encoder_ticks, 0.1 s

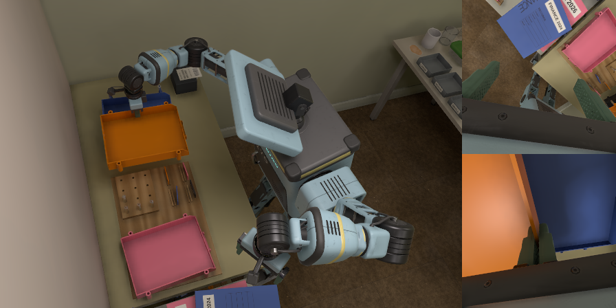R joints 80 71 -58 96 83 -99 31, 446 -469 248, 0 0 -100, -15 -99 0, 4. L joints 9 136 28 95 139 -100 50, 358 371 569, 1 -1 -100, 45 -89 1, 110. Torso joints 490. Base. Camera 649 627 1611, -29 -47 -83, -91 42 8
2954,2855,1387,3145,2993,918,2405,4,2155,3598,2361,3125,3627,908,2619,110,490,0,0,2048

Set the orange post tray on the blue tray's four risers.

2945,2901,1403,3082,3006,925,2311,0,2153,3598,2361,3126,3626,909,2619,110,490,0,0,2048
